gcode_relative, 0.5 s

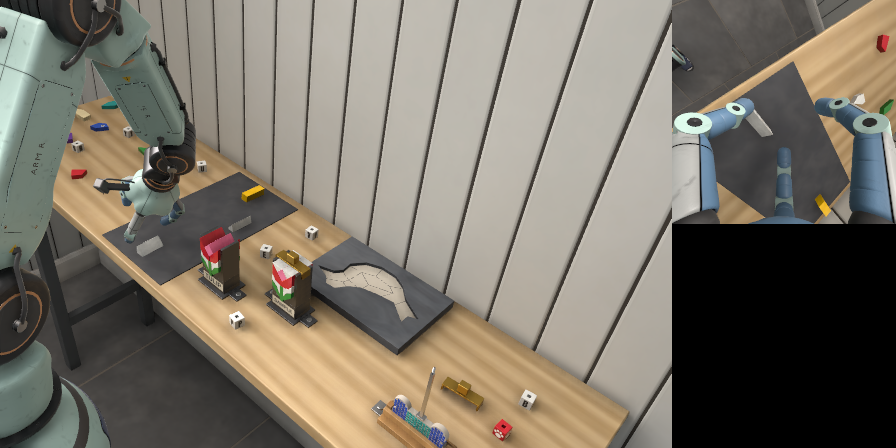R 336 239 68, -1 50 -87, 86 45 24, 74, tips 0 -45 147, 39 23 147, -39 22 147. Base. Camera -158 -640 820, 62 50 -61, 67 -74 8

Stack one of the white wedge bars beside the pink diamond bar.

G91 G1 X0.1 Y0.0 Z-14.5 A0.0 B0.0 C0.2 S74.5
